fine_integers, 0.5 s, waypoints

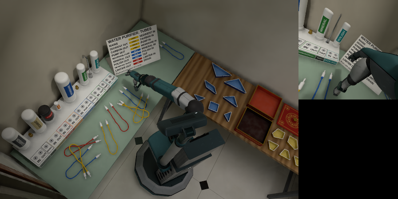R 525 164 181, 16 16 -97, 97 15 18, 96, tips 15 -12 123, 21 106 124, 4 106 125. Base. Camera -232 545 1580, 37 -28 -89, -42 -90 11
52535,16360,18094,20036,23678,3521,9600,1504,-1194,12310,2119,10565,12424,406,10618,12530,0,0,0

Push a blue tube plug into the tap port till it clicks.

52464,16511,18030,20024,23694,3537,9600,1501,-1190,12311,2123,10560,12426,403,10614,12531,329,-6,-467
